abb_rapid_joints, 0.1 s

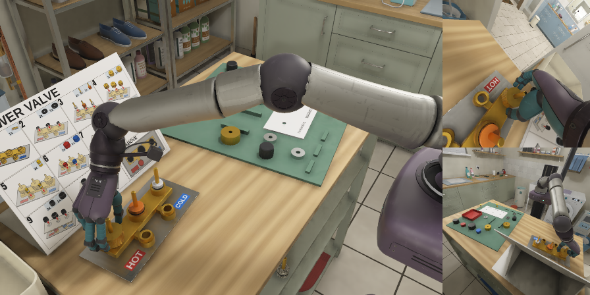R joints -28 76 -2 33 41 71 -97, 606 407 916, 0 -1 -100, -34 94 -1, 55, tips 15 12 124, 24 82 125, 6 82 125, -10 40 66, -22 39 59. Torso joints 742. Base. Camera 115 682 1577, 45 -62 -64, -81 -59 0
MoveAbsJ [-27.6,76.0,-1.7,33.5,40.7,70.6,-97.1], vmax, fine, tool0;
g_MoveTo 54.9;
Set_thumb [15.0,12.0,124.2];
Set_index [23.5,81.9,125.4];
Set_middle [6.2,81.9,125.4];
Set_ring [-9.8,39.9,66.0];
Set_little [-21.6,39.5,59.0];
Set_torso [742.4];
Set_base [0.0,0.0,0.0];

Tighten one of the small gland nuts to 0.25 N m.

MoveAbsJ [-27.1,79.8,-1.1,25.6,39.1,77.7,-99.5], vmax, fine, tool0;
g_MoveTo 55.1;
Set_thumb [15.0,11.5,124.5];
Set_index [23.5,82.0,125.4];
Set_middle [5.7,82.6,125.4];
Set_ring [-9.8,39.8,66.0];
Set_little [-21.4,39.5,58.7];
Set_base [-0.1,-0.2,0.0];
